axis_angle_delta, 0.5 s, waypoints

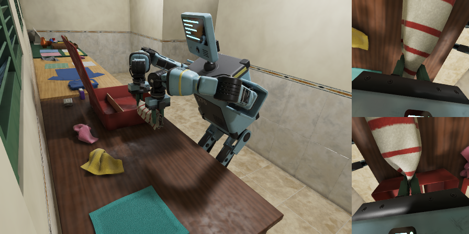R 528 -104 179, -1 0 -100, 100 1 -1, 6. L 526 113 178, -2 1 -100, -100 0 2, 27. Base. Camera 953 906 654, -50 -74 -45, -85 53 6

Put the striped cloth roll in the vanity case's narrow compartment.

right position: -0.1 0.0 0.1; rotation: -0.53 -0.65 0.55 0.1; gripper: 0.4
left position: -0.1 0.1 0.1; rotation: -0.31 -0.07 -0.95 0.3; gripper: 2.1
base: 0.0 -1.3 0.0
